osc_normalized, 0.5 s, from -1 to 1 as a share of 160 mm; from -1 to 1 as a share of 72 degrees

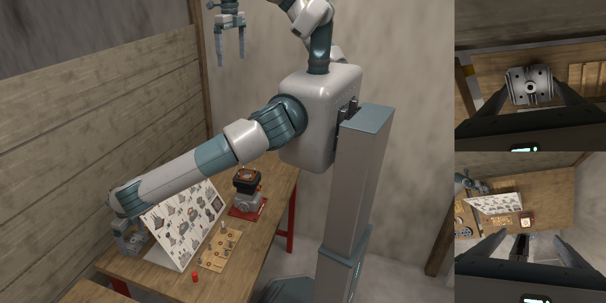R 438 -61 705, 0 0 -100, 0 -100 0, 128. L 620 459 18, 0 0 -100, 31 -95 0, 111. Base. Camera -312 865 977, 57 -65 -50, -77 -63 -6

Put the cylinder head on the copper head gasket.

[0.000, 0.000, 0.000, 0.000, 0.000, 0.000, -1.00, 0.001, -0.002, 0.053, -0.003, 0.003, 0.003, -0.59, 0.000, 0.000, 0.000]
